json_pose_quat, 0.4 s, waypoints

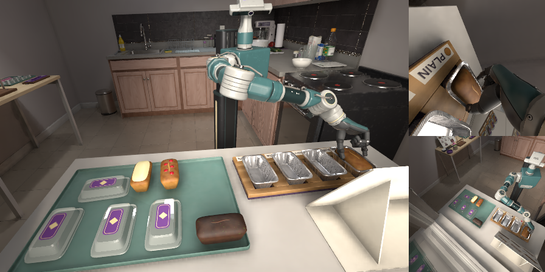R 633 49 71, 50 -19 -84, 37 93 1, 49, tips 15 3 124, 15 90 126, 6 43 74, -10 40 66, -22 39 59. Base. Camera 922 -718 516, -77 42 -49, 50 87 -4
{"arm": {"position": [0.633, 0.049, 0.071], "rotation": [0.275, 0.185, 0.942, -0.048], "gripper": 0.049, "thumb": [0.015, 0.003, 0.124], "index": [0.015, 0.090, 0.126], "middle": [0.006, 0.043, 0.074], "ring": [-0.010, 0.040, 0.066], "little": [-0.022, 0.039, 0.059]}, "base": [0.000, 0.000, 0.000]}

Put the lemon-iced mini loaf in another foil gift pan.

{"arm": {"position": [0.633, 0.048, 0.106], "gripper": 0.048, "middle": [0.006, 0.044, 0.074], "ring": [-0.010, 0.040, 0.065], "little": [-0.022, 0.039, 0.060]}}
